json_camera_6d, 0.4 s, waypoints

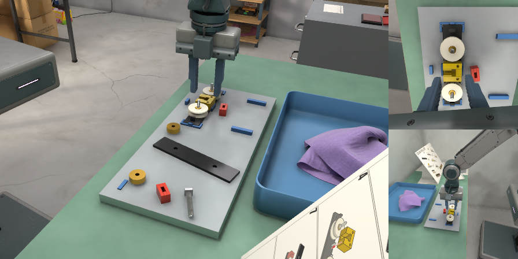R 23 -83 730, -3 83 55, 96 18 -22, 37. Camera 394, 3 -84 -55
{"arm": {"position": [0.023, -0.083, 0.730], "rotation": [0.279, -0.521, 0.806, 0.960, 0.177, -0.218], "gripper": 0.037}}

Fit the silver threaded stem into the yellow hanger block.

{"arm": {"position": [0.014, -0.084, 0.658], "rotation": [-0.426, -0.507, 0.749, 0.904, -0.210, 0.372], "gripper": 0.024}}
